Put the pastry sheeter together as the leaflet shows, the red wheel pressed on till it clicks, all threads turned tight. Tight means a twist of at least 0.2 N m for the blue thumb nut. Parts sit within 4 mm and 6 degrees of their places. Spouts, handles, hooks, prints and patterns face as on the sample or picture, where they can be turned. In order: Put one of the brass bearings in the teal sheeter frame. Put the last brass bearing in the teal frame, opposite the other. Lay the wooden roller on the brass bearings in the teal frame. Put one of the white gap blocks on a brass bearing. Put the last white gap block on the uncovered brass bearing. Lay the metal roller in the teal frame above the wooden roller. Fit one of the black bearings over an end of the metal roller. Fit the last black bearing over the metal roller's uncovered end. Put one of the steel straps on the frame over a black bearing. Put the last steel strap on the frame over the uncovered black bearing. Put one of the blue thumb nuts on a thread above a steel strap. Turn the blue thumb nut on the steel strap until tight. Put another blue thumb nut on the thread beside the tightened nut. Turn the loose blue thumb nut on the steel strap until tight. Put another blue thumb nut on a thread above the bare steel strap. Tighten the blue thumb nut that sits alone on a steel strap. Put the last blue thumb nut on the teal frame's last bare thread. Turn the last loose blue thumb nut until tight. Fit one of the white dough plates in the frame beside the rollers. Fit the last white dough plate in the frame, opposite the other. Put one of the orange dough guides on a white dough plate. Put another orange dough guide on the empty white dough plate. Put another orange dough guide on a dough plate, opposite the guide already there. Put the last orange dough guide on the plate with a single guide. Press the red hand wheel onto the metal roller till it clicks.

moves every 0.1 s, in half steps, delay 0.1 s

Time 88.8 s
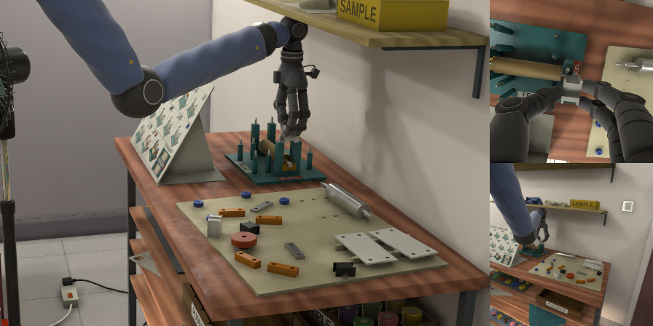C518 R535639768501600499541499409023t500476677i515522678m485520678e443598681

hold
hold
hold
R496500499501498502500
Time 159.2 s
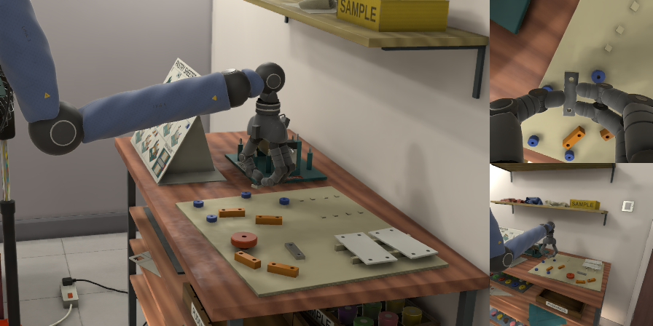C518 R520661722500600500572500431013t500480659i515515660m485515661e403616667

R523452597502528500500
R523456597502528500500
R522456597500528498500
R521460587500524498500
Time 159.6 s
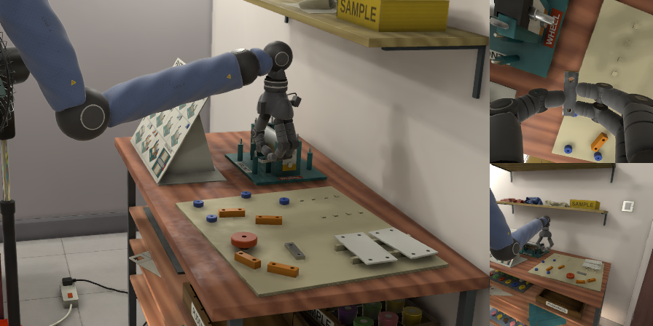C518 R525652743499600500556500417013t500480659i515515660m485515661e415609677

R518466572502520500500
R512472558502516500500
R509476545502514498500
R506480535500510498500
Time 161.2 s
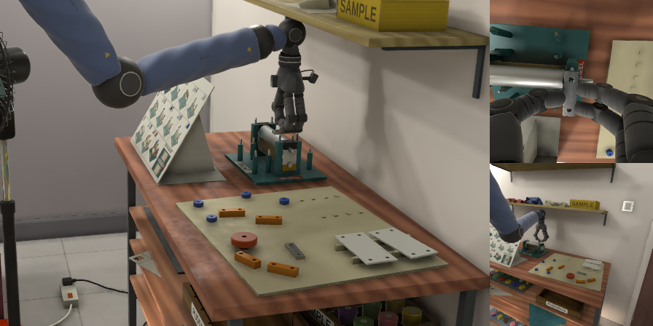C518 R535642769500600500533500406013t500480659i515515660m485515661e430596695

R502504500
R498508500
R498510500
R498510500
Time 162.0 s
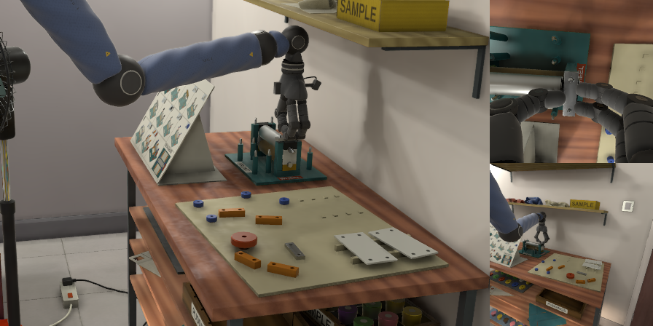C518 R536647770500600500534500406013t500480659i515515660m485515661e430595697

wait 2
R498498500t500504498i500497498m500497498
Rt500500501i500499500m500499500
Rt500498500i500502500m500502500
Rt500497500i500503500m500503500
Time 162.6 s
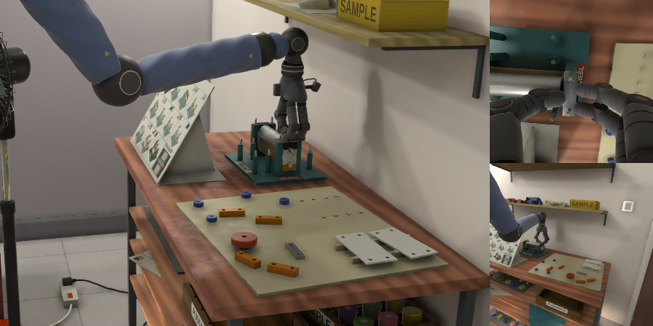C518 R536648770500600500533500406013t500480659i515515660m485515660e430595697

Rt500495500i500505500m500505500
Rt500495500i500506500m500507500
Rt500498500m500505500
hold
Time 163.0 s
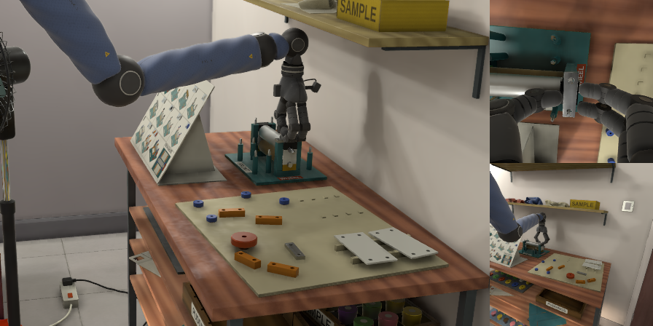C518 R536648770500600500533500406023t500475659i515521660m485521660e430596697

hold
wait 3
R496482500
R496472496
R502468482500496500500
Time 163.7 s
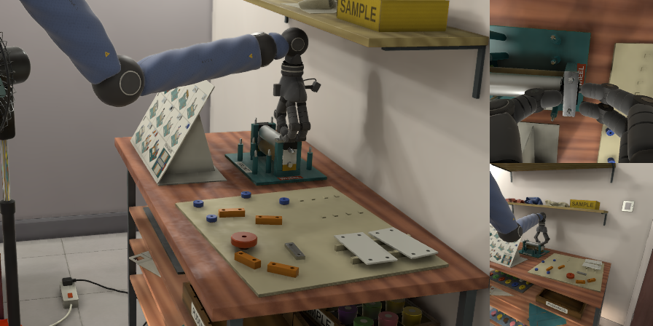C518 R536647770500600500534500406025t500475659i515522660m485523661e430596696

R506472466502488502500
R506478442502480502500
R505490420500474500500
R500508405500468500500
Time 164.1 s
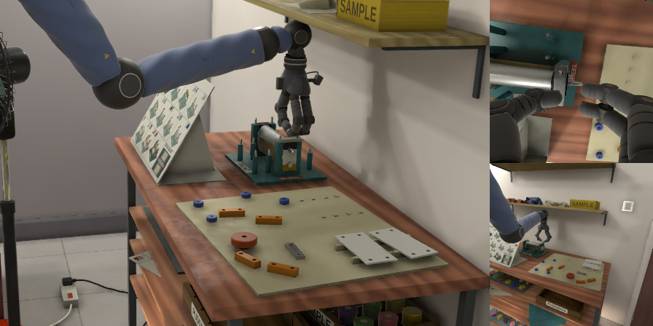C518 R537642763499600501541501409025t500475659i515522660m485523661e430597692

R495522401500466500500e468532458
R493526397498466500500
R494522395498464500500
R496514393498464500500
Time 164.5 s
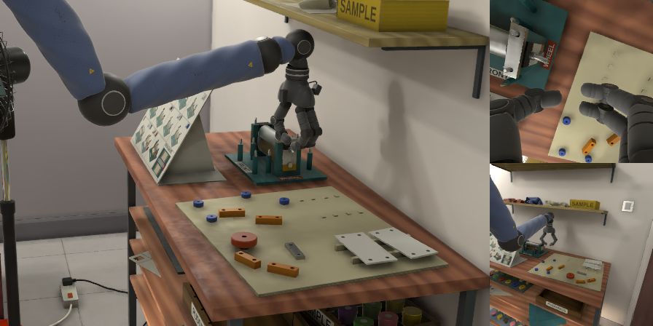C518 R537646742500600501562501422025t500475659i515522660m485523661e424604681

R494510391498464500500
R494506391500464498500
R494508393500464500500
R494510393498464500500
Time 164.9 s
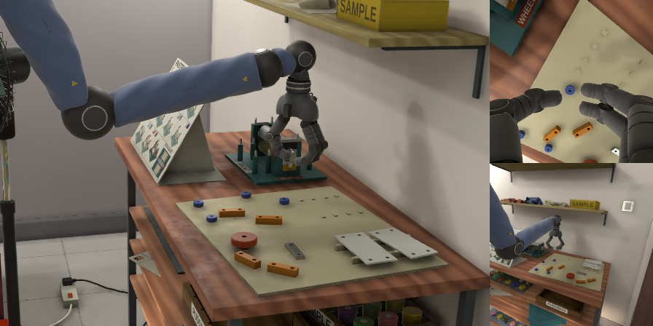C518 R537649718500600501581500441025t500475659i515522660m485523661e416610672

R496510393498464500500i500501500m500501500
R496516393498464500500
R496518395498466500500t500498500i500503500m500503500
R494520395498466500500
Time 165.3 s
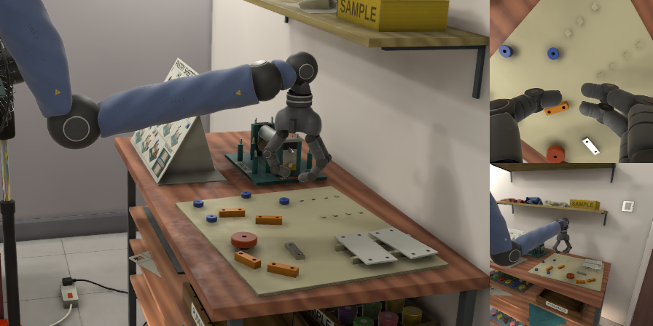C518 R536653695500600501594500465025t500475659i515523660m485523661e411613666

R494520395498464500500
R492520392498464500500
R494518393498466500500t500499499
R496518393498464500500
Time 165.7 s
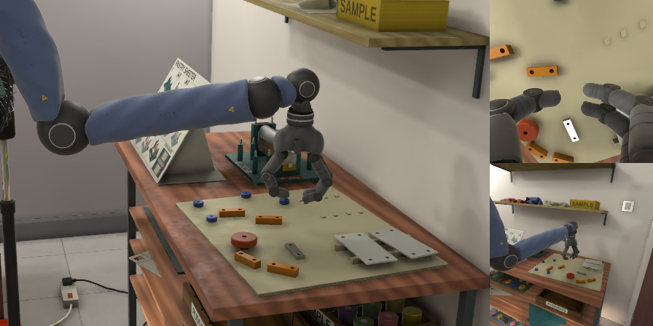C518 R535658673500600501600500491030t500473659i515525660m485526661e407615661

R495520397498464500500
R494522407498468500500
R495524419498472500500
R495520439498478500500
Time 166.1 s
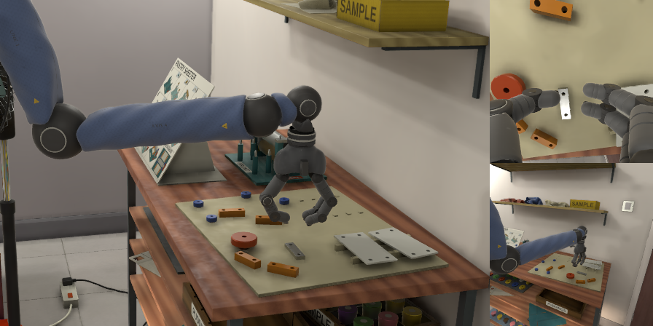C518 R534663651500600501599500517030t500473658i515525660m485526661e406616657

R496514461500486500500
R496504481500494500500
hold
R496496500498500500500
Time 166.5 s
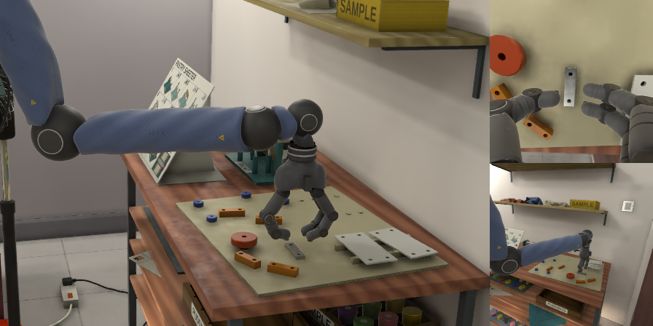C518 R534667641500600501596500529030t500473658i515525660m485526661e406616654

hold
R498498500
R498506502
R498514504
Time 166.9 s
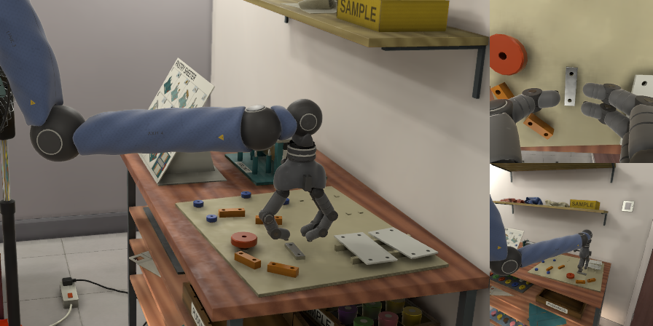C518 R534667641500600500596500529030t500473658i515525660m485526661e405616654

R498520502
R498520500
R498520500
R496518500
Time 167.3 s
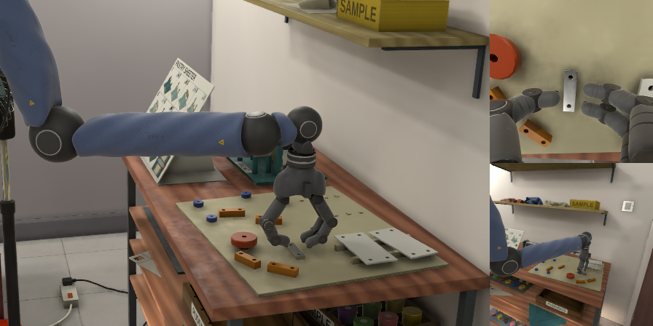C518 R534671642500600500596500529030t500473658i515525660m485526661e405616652

hold
R498500500
hold
Rt500505500i500495499m500494499
hold
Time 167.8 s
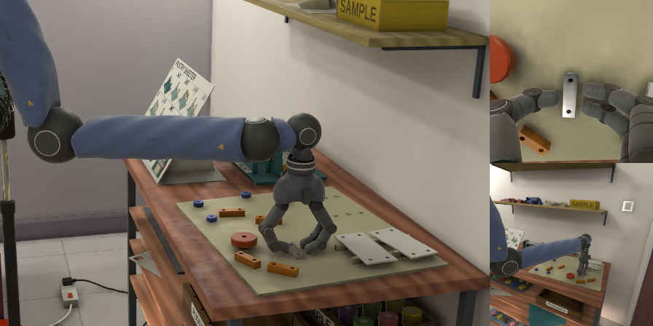C518 R534674642500600500596500529030t500473658i515525660m485526661e405616652

Ri500495500
Rt500503500i500495500m500495500
Ri500495500m500495500
Rt500503500i500495500m500495500
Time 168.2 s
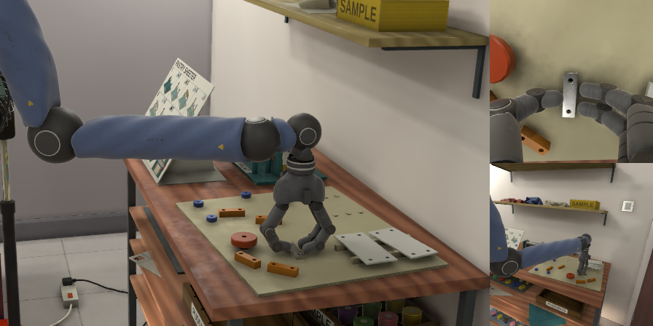C518 R534674642500600500596500529020t500478658i515520660m485520660e405616652

Rt500504500i500495500m500495500
Rt500499500i500495500m500495500
Rt500500499i500499499m500499499
Rt500503498i500499498m500498498
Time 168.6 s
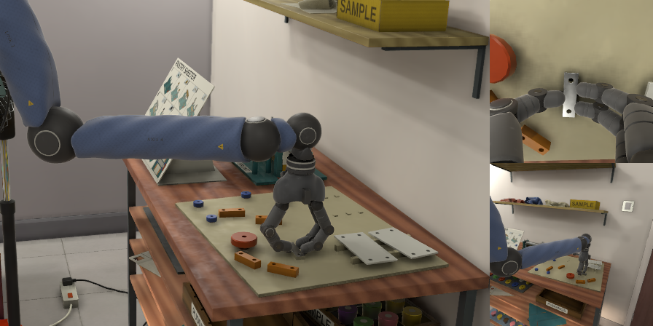C518 R534674642500600500596500529014t500479659i515515661m485515661e405616652

Ri500500499m500500499
Rt500505499i500498500m500498500
Rt500504499
Rm500497499
Ri500497499
R498492500
R498480498
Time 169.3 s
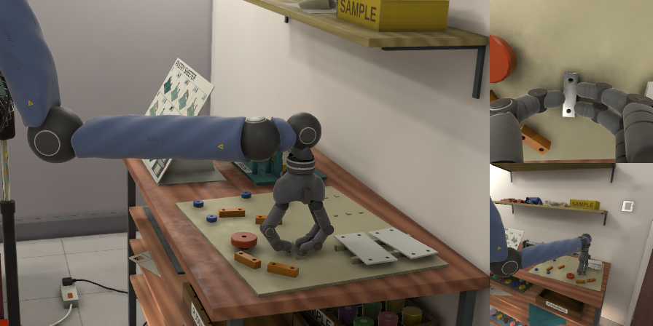C518 R534674642500600500596500529013t500480659i515515660m485515660e405616652

R497470506500502500500
R494466519500506500500t500505497i500496498m500496498
R490462539500510500500
R485458559500516500500e501498530
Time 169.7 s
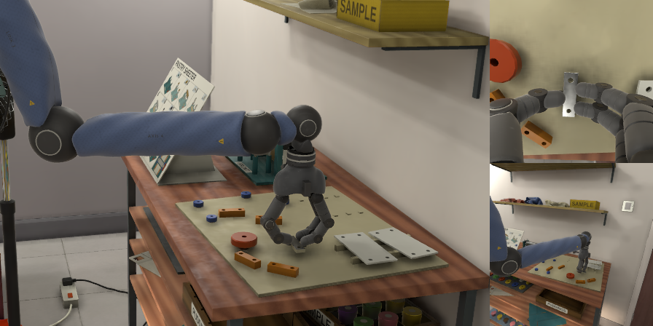C518 R534670644500600500596500527013t500480659i515515660m485515660e405616654

R483460579500522500500t500506497i500495498m500495498e496500532
R481468595500524500500
R479480602500526500500t500508496i500494497m500494497
R478488604502528500500
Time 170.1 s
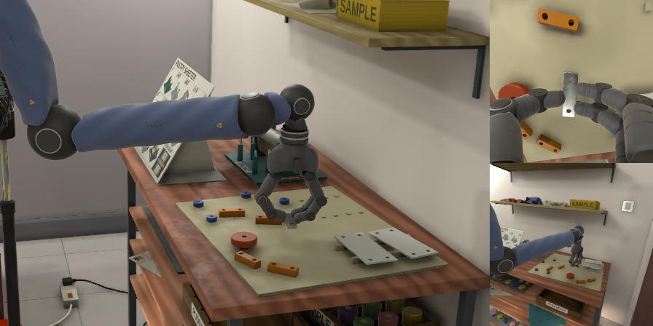C518 R531662660500600500599500512013t500480659i515515660m485515660e402617659

R478490606502528500500
R478488606502528500500
R478488606502528500500
R478486604502528500500
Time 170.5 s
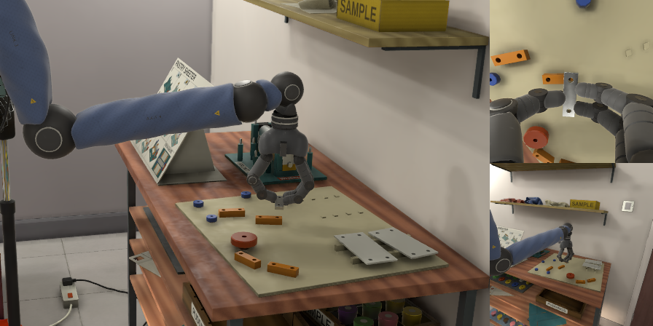C518 R526660683500600500600500491013t500480659i515515660m485515660e399618663

R478484604502528498500
R478484604502528498500
R479482602502526500500
R478480604502526500500
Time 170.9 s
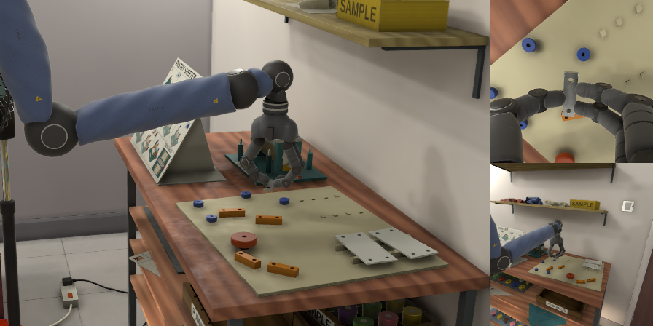C518 R522658705501600500595499470013t500480659i515515660m485515660e399617666

R478480604502528500500
R478480604502528500500
R478480604502528500500
R478480604502528498500
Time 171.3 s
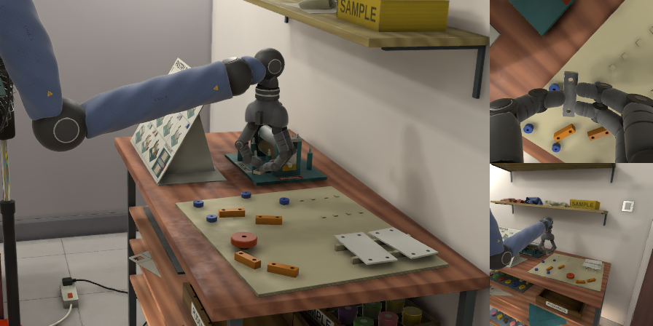C518 R518655728500600500587500451013t500480659i515515660m485515660e403615671

R479480602502528498500
R481480602502528500500
R482478605502528500500
R484480607502526500500
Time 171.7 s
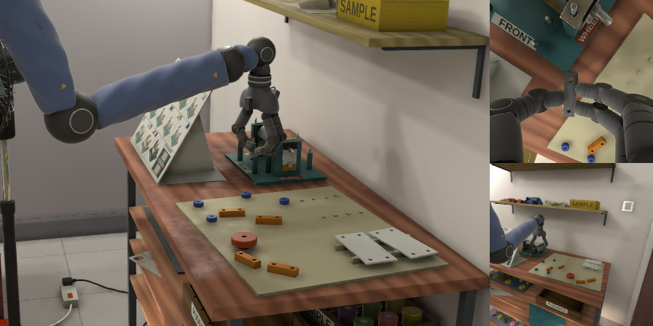C518 R514651751501600500575500434013t500480659i515515660m485515660e408612678

R486480605502526500500
R490476606502528500500
R496476606502528500500
R503474605502526498500
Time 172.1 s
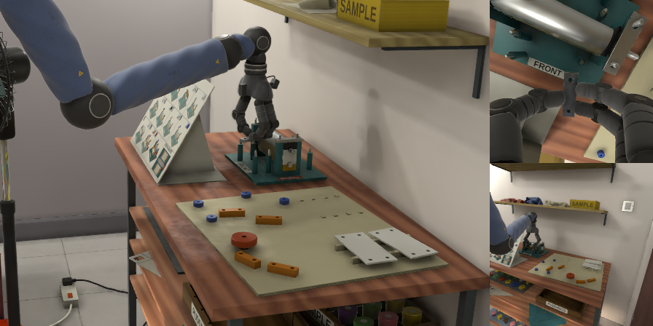C518 R512648774500600500560500420013t500480659i515515660m485515660e415606690

R507474603500524498500
R513472602502524500500
R516474596502522500500
R511480584502518500500
